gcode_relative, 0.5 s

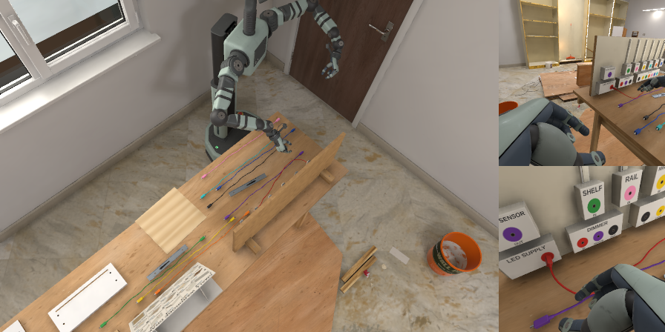R 512 -306 101, 55 58 -60, 46 -81 -36, 15, tips 12 20 105, 13 59 105, 5 37 62, -9 34 55. L 490 191 222, -39 -68 -62, -87 50 0, 14, tips 13 -20 105, 13 -58 106, 5 -36 63, -8 -34 55. Base. Camera 766 -1427 1892, -20 44 -88, 88 48 5

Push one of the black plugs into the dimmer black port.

T1 G91 G1 X-50.6 Y17.2 Z-22.3 A-13.5 B-4.1 C25.6 S15.2
